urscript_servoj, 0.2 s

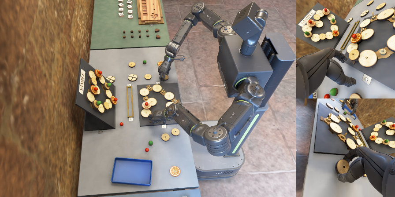R joints 71 77 -101 125 65 -31 4, 397 -229 20, 0 0 -100, 64 77 0, 41, tips 13 12 104, 20 66 105, 5 66 105, -9 34 54, -18 33 49. L joints 99 50 -123 120 44 -41 64, 481 136 65, 0 0 -100, -87 49 0, 59, tips 13 -3 105, 20 -75 105, 5 -74 105, -8 -34 53, -18 -33 49. Torso joints 694. Base. Camera 598 868 1259, -5 -60 -80, -100 7 1
servoj([1.2321, 1.3505, -1.7713, 2.1782, 1.1409, -0.5445, 0.0622]) # right
rq_move(125) # right
set_thumb([0.013, 0.012, 0.104]) # right
set_index([0.020, 0.066, 0.105]) # right
set_middle([0.005, 0.066, 0.105]) # right
set_ring([-0.009, 0.034, 0.054]) # right
set_little([-0.018, 0.033, 0.049]) # right
servoj([1.7259, 0.8807, -2.1473, 2.1006, 0.7705, -0.7194, 1.1166]) # left
rq_move(70) # left
set_thumb([0.013, -0.003, 0.105]) # left
set_index([0.020, -0.075, 0.105]) # left
set_middle([0.005, -0.074, 0.105]) # left
set_ring([-0.008, -0.034, 0.053]) # left
set_little([-0.018, -0.033, 0.049]) # left
set_torso([0.694])
set_base([0.000, 0.000, 0.0000])

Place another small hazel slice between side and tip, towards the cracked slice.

servoj([1.2918, 1.3482, -1.7251, 2.2476, 1.1519, -0.6417, 0.1476]) # right
rq_move(172) # right
set_thumb([0.014, 0.027, 0.102]) # right
set_index([0.019, 0.058, 0.104]) # right
set_middle([0.005, 0.058, 0.103]) # right
set_ring([-0.009, 0.034, 0.052]) # right
set_little([-0.017, 0.033, 0.048]) # right
servoj([1.7067, 1.1002, -2.1839, 2.1792, 0.7441, -0.6686, 0.9753]) # left
set_thumb([0.013, -0.004, 0.105]) # left
set_ring([-0.008, -0.034, 0.054]) # left
set_little([-0.018, -0.032, 0.050]) # left
set_torso([0.697])
